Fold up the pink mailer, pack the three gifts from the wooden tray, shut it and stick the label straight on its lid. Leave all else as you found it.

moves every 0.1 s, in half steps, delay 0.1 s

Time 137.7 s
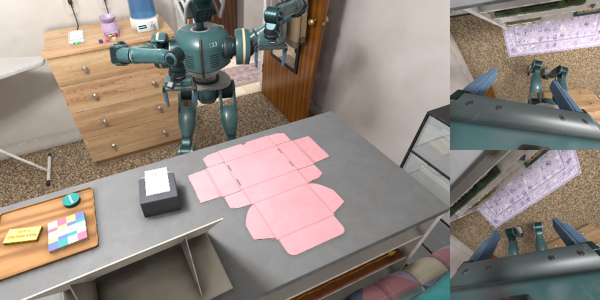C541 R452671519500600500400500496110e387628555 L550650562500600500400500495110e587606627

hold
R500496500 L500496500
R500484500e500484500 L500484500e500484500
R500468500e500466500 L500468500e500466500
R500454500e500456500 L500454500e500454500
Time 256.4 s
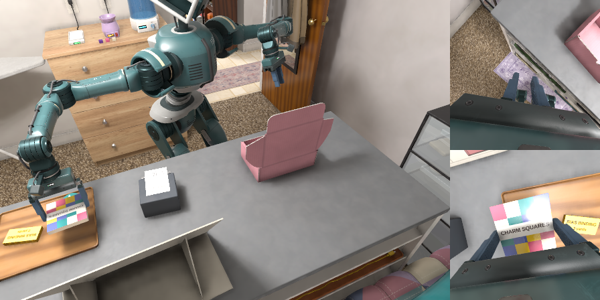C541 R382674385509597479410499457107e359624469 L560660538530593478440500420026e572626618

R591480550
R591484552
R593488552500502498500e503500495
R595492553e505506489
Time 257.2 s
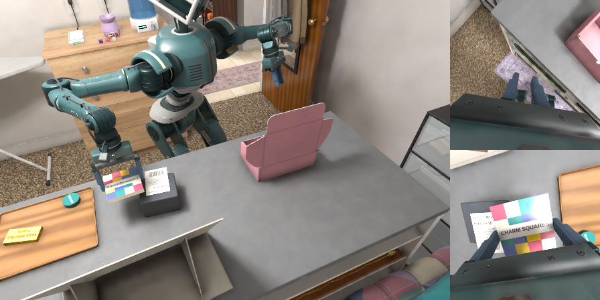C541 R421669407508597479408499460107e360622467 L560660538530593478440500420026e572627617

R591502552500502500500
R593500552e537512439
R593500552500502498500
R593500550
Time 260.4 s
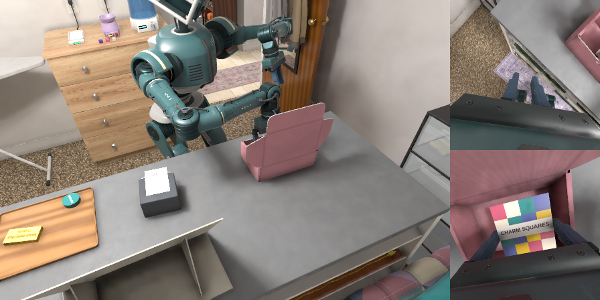C541 R542683456507597479407499464107e470635436 L560660538530593478440500420026e572627617

R501550496e496518501
R500534500500500498510e496508499
R500516500
R500500502
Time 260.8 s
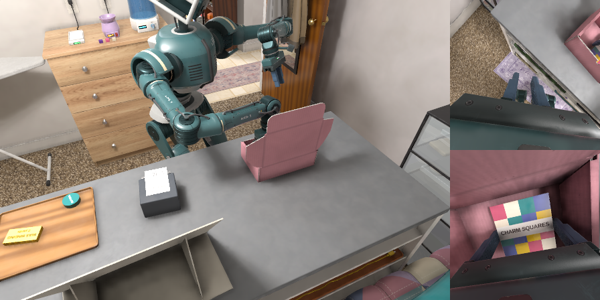C541 R543693454508597479407500464110e470640436 L560660538530593478440500420026e572627617

R499462506
R498432510
R496446507
R499478504
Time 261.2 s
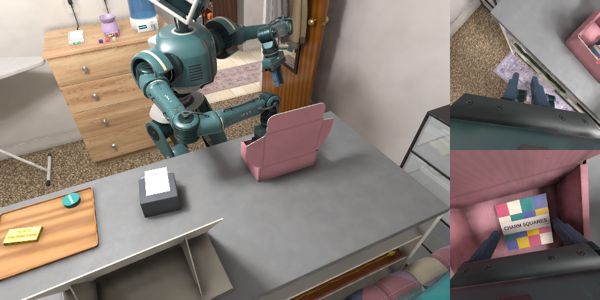C541 R542687455508597479407500464110e470637436 L560660538530593478440500420026e572627617

R500498500
hold
R500496500
R500472502
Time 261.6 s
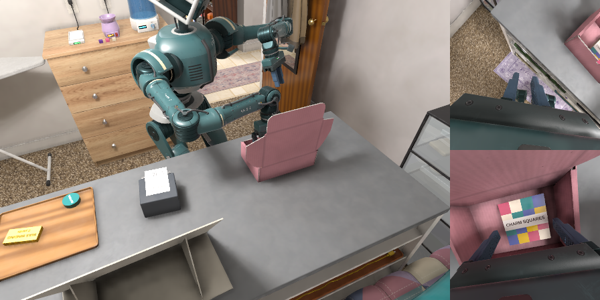C541 R542684456508597479407500464110e470636435 L560660538530593478440500420026e572627617

R495446503500502500495
R476436505500506500500
R451444501500510502485e471466481
R423464488500518502500e444460469
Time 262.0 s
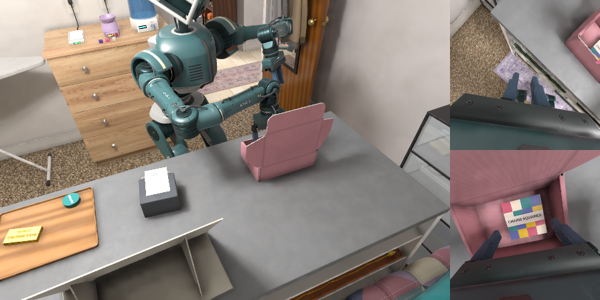C541 R540675456508597479406500466105e469632435 L560660538530593477440500420026e572627617

R403482478500524500488e423472462
R392492471500528500500e408490464
R390496471500528500489e404500470
R390496469500528502500
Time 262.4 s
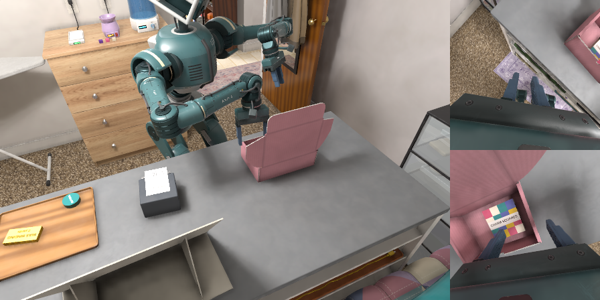C541 R521670453505597478402501481084e454627428 L559660538530593478440500420026e572627617

R390496469502528502494
R391498467502528502500
R392498463500528502500
R394500459500530502500
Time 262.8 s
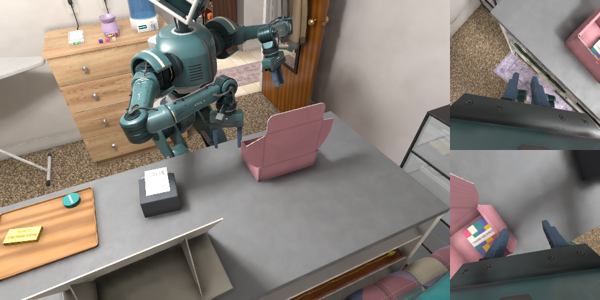C541 R498669446500597477400501501069e433627424 L560660538530593477440500420026e572627617

R395502457500530500500
R395502455500530500500
R396502453500530502500
R398502454502528502500
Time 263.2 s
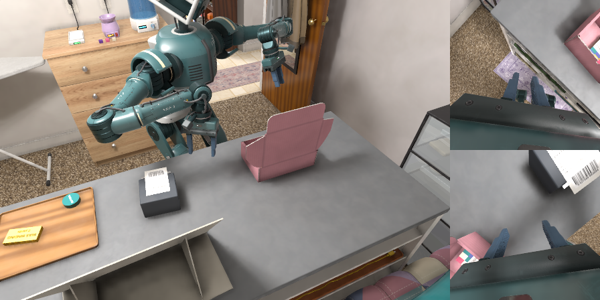C541 R476669437496597478403501523069e408627427 L560660538530593477440500420026e572627617

R400504454502528502500
R398504454500530500500
R398502454498530502500
R397502456500530502500e420496564
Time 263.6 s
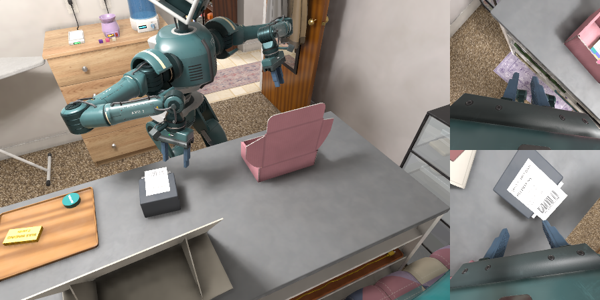C541 R455670427491598480410500543069e385626437 L560660538530593477440500420026e572627617

R399502456500528500500e431500566
R400502454500528500500
R398502454500530502500
R398502454500530502500
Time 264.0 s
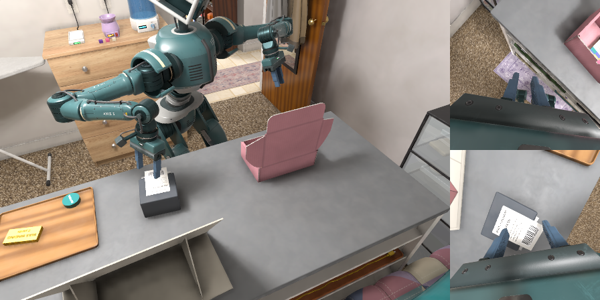C541 R433670417487598482421500561069e370625452 L560660538530593477440500420026e572627617

R399502456500528502500
R399502456500528500500e474504541
R398502454498530500500
R398502454498530502500
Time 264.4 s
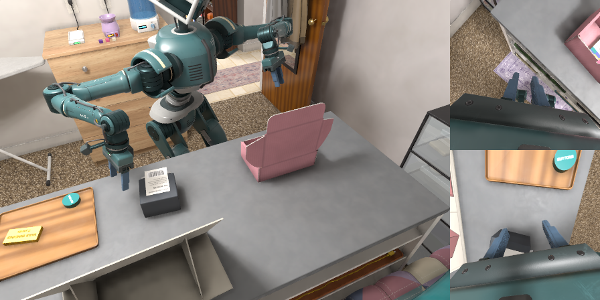C541 R411671408483598486436500576069e363624462 L560660538530593477440500420026e572627617

R399502456500530502500
R400502454500528502500
R398504454500528502500e500500500
R398502454500530502500e504502493
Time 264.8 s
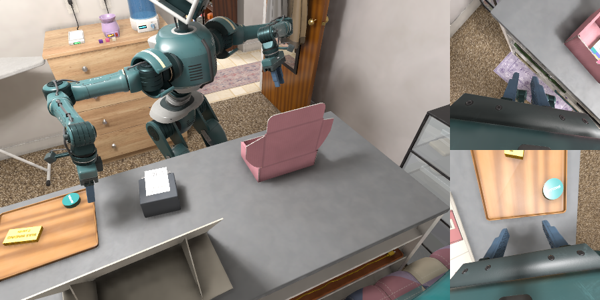C541 R390671398480598490454500589069e360623466 L560660538530593477440500420026e572627617

R400502454498530500500e507502485
R402504455498526500500e508504481
R401508457498524502500
R401516457500520502500
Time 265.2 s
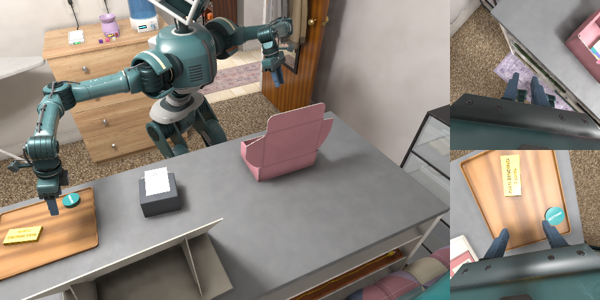C541 R368672388479598495473500596069e362624464 L560660538530593477440500420026e572627617

R403524457500518502500
R407526458500514502500
R412528461498510502500
R442520474
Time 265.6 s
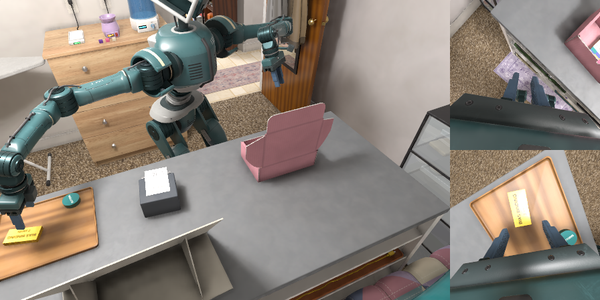C541 R347677380478598498487499599069e367624455 L560660538530593478440500420026e572626618

R478508487
hold
hold
R502500498
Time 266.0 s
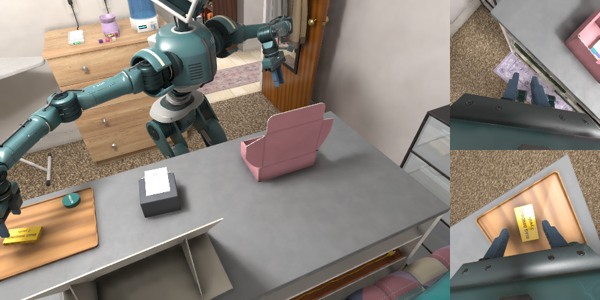C541 R339679376478597497489500599069e371625450 L560660538530593477440500420026e572626618

hold
R502510500
R502538502
R503560503
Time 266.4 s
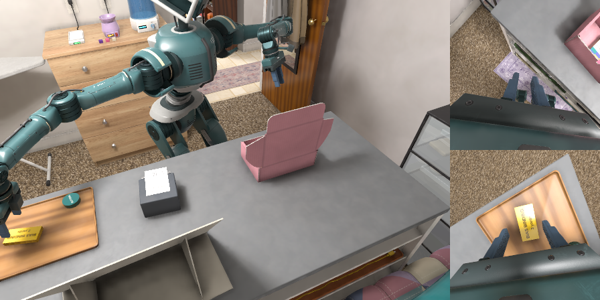C541 R340680376477597497489500599069e371625451 L560660538530593478440500420026e572626618

R503562503
R504550501
R502542500
R500532500
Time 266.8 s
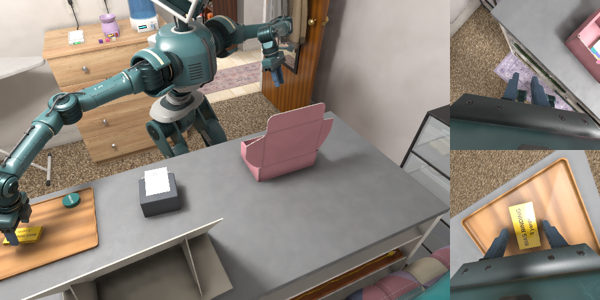C541 R340692377477597497489500599069e371627450 L560660538530593477440500420026e572626618

hold
R500504500
R500500500502502500460
R500500500502502500460
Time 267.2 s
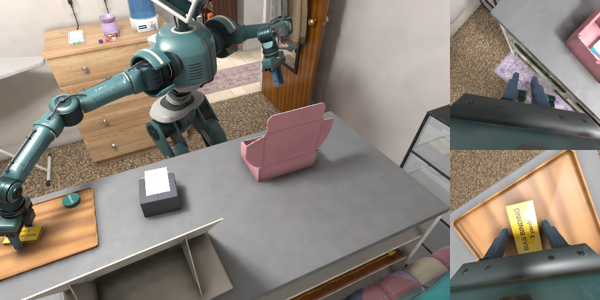C541 R340696377478597497489500599069e372628450 L560660538530593478440500420026e572626618

R500500500500500500460
R500500500500500500460
R500498500500500500460
R500500500500500500490
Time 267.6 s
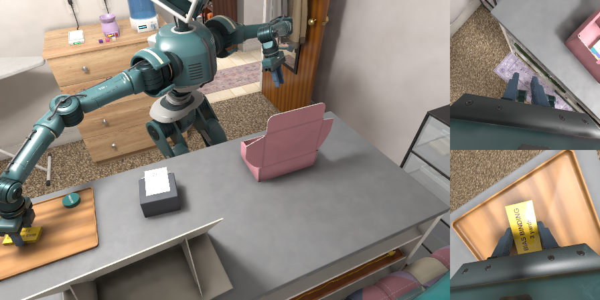C541 R340696377477597498490500599049e372628449 L560660538530593478440500420026e572626618

R500500502500500500490
R500500500500500500490
hold
hold
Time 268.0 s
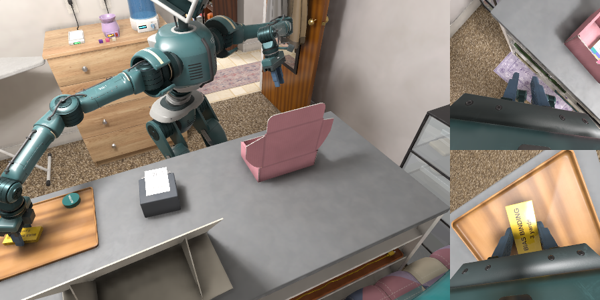C541 R340696377477597498490500599048e372628449 L560660538530593478440500420026e572626618

hold
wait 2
R500468500
R502436500
R505422503500498500500
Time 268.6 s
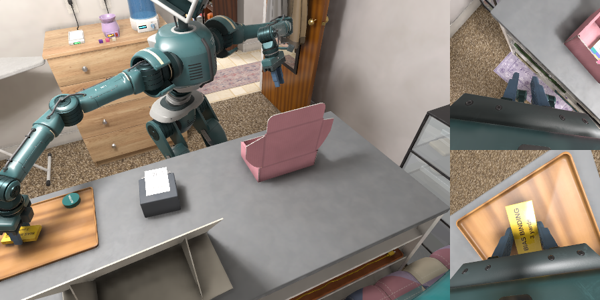C541 R340692377478597498489500599048e372628449 L560660538530593478440500420026e572626618

R513428507
R537444517500492500500
R563458529500486500500
R583468540500482500500
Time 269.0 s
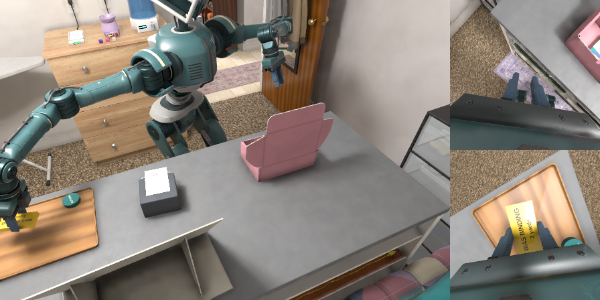C541 R346678379477597496485500599048e368624454 L560660538530593478440500420026e572626618

R593472544502482498500
R596476545502480498500e480500534
R598478545500478498500e483506531
R600482546500476498500
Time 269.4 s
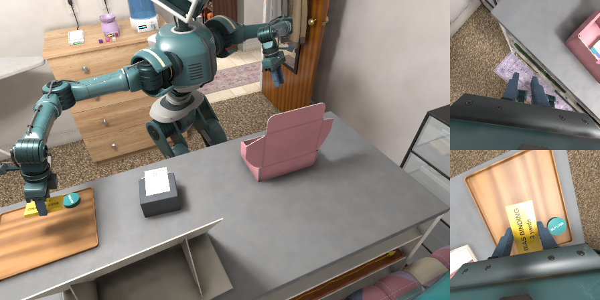C541 R365672388478597493471500596048e362623464 L560660538530593478440500420026e572626618

R598486545502474498500
R600492546502470498500
R600494546502466498500
R598498545502464498500
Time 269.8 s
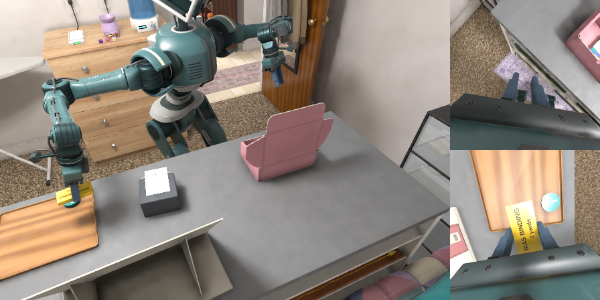C541 R386669398480597489452500588048e359623468 L560660538530593478440500420026e572626618

R601500544500462498500e504510491
R601502544500460498500
R600502546502460498500
R600502546502460500500
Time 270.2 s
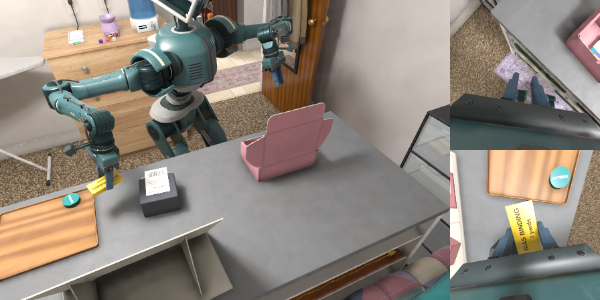C541 R407669407484597484429500571048e360624467 L560660538530593478440500420026e572626618

R600502546500462500500
R599500543500462498500
R599500543502462498500e535506446
R599500543502460498500e542508442
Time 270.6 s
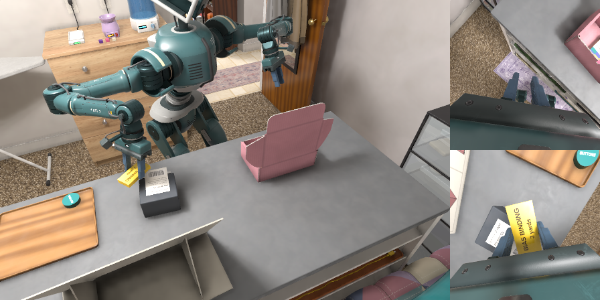C541 R428669417489597480412500548048e365623459 L560660538530593478440500420026e572626618

R600500546500460500500e552506436
R600500546500462500500
R598502545500462498500
R598502545502462498500
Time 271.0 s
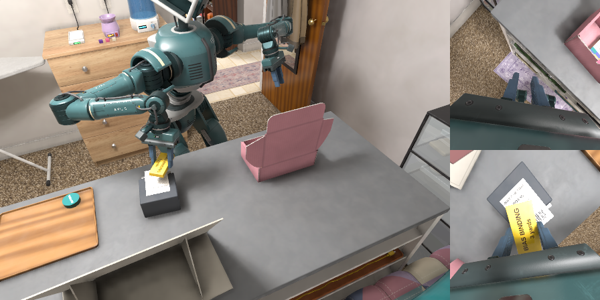C541 R449669426494597478402499521048e376624445 L560660538530593478440500420026e572626618

R600500546500460498500
R601500544500460500500
R598500545500462500500
R598500545500464500500
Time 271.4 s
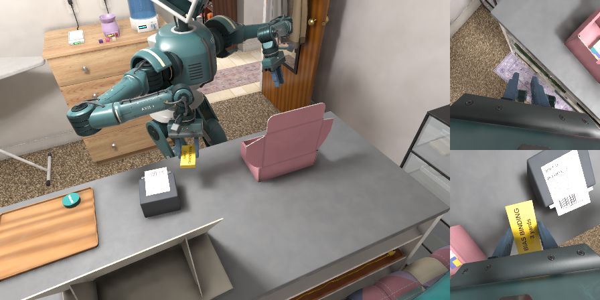C541 R470669436501597477400499492048e395625432 L560660538530593478440500420026e572626618

R599500543500466498500e608500465
R602502540502472498500e613496475
R602502538500478498500e614500485
R603504536500484500500e615502491
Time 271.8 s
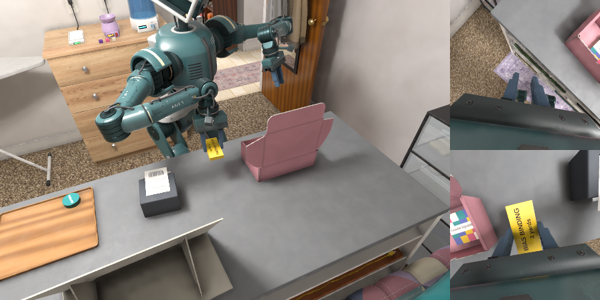C541 R491669445506598479404499470048e418626424 L560660538530593478440500420026e572626618

R603504532e615502502
R604504528500498498500e608500511
R606506529
R607506527
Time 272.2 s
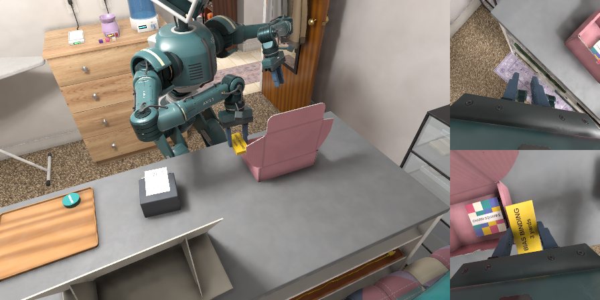C541 R513670452507598479406499465048e443626425 L560660538530593478440500420026e572626618

R607506527
R605506526
R597504524
R562502516
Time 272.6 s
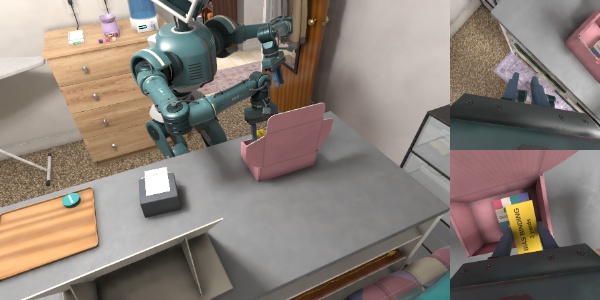C541 R536671458507598479406499465048e465626432 L560660538530593478440500420026e572626618

hold
hold
hold
hold
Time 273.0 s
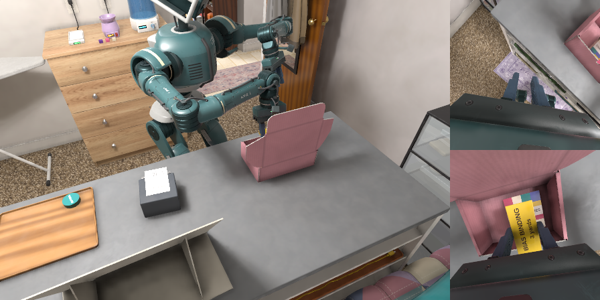C541 R541671460508597479406500465048e471627436 L559660538530593478440500420026e572626618

hold
R503532486
R508564475e493522496
R508580473500498500500
R507574479
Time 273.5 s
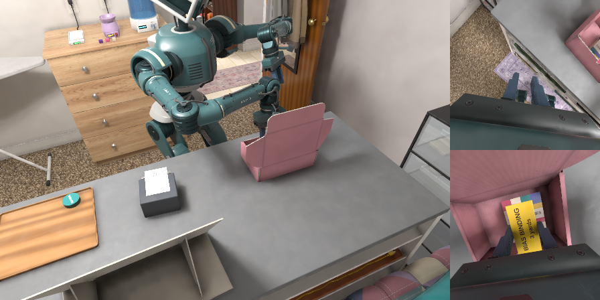C541 R542678457507598479406500465048e471629435 L560660538530593478440500420026e572626618

R502562490
R501546496500500500512
R500524498
R500508500
